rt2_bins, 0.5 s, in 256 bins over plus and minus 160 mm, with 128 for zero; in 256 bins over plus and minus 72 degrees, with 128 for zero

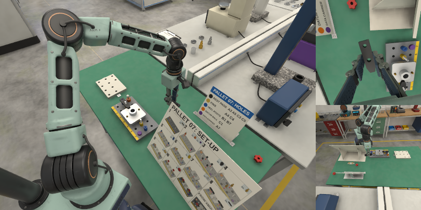R 512 -74 1045, 0 0 -100, -97 24 0, 26. Base. Camera 11 -274 1655, 56 31 -77, 47 -88 -2

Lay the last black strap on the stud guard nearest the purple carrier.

0 70 193 107 128 128 114 254 128 128 128
